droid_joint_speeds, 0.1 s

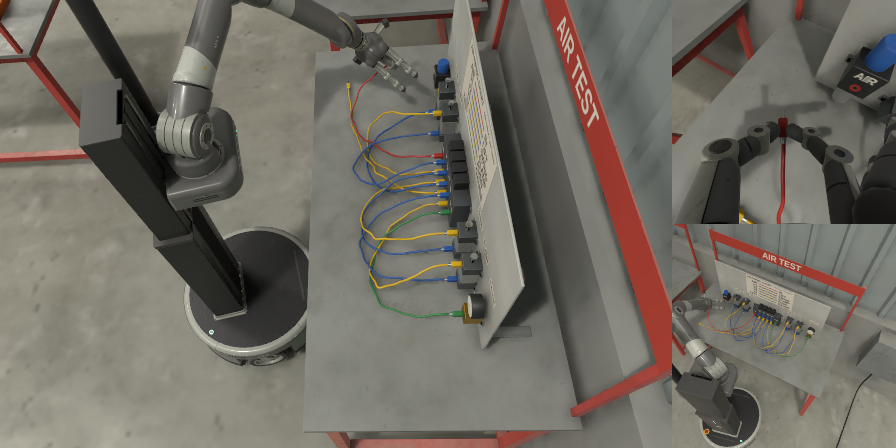R joints -63 57 -40 94 96 14 25, 718 383 126, 63 18 -76, 27 -96 -1, 7, tips 0 -18 175, 30 126 155, 0 12 177, -30 126 155. Torso joints 865. Base. Camera 343 -923 1368, 3 50 -87, 97 -21 -8

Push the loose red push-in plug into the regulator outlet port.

[-0.30, 0.30, -0.62, -0.11, -0.78, 0.36, 1.28, 1.00, 0.000, 0.000, 0.000, 0.000, 0.000, 0.000, 0.000, 0.000, 0.000, 0.000, 0.000, 0.000, -0.004, 0.000, 0.000, 0.00]
